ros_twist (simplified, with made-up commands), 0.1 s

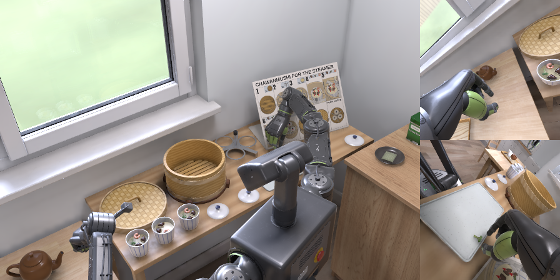R 411 -577 46, 1 1 -100, 2 100 1, 10, tips 15 29 124, 16 64 126, 6 43 74, -10 40 66, -21 39 59. L 460 328 192, 0 0 -100, -100 1 0, 7, tips 15 -31 124, 15 -62 126, 7 -44 74, -10 -40 66, -21 -39 59. Base. Camera -427 759 1263, 54 -59 -60, -76 -65 -5

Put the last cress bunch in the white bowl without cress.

right_twist: {linear: {x: -0.023, y: 0.010, z: -0.042}, angular: {x: -0.02, y: 0.02, z: 0.09}}
right_gripper: {position: 0.010}
right_thumb: {thumb_x: 0.000, thumb_y: 0.000, thumb_z: 0.000}
right_index: {index_x: 0.000, index_y: 0.000, index_z: 0.000}
right_middle: {middle_x: 0.000, middle_y: 0.000, middle_z: 0.000}
right_ring: {ring_x: 0.000, ring_y: 0.000, ring_z: 0.000}
right_little: {little_x: 0.000, little_y: 0.000, little_z: 0.000}
left_twist: {linear: {x: 0.000, y: 0.000, z: 0.000}, angular: {x: 0.00, y: 0.00, z: 0.00}}
left_gripper: {position: 0.007}
left_thumb: {thumb_x: 0.000, thumb_y: 0.000, thumb_z: 0.000}
left_index: {index_x: 0.000, index_y: 0.000, index_z: 0.000}
left_middle: {middle_x: 0.000, middle_y: 0.000, middle_z: 0.000}
left_ring: {ring_x: 0.000, ring_y: 0.000, ring_z: 0.000}
left_little: {little_x: 0.000, little_y: 0.000, little_z: 0.000}
cmd_vel: {linear: {x: 0.000, y: 0.000}, angular: {z: 0.00}}
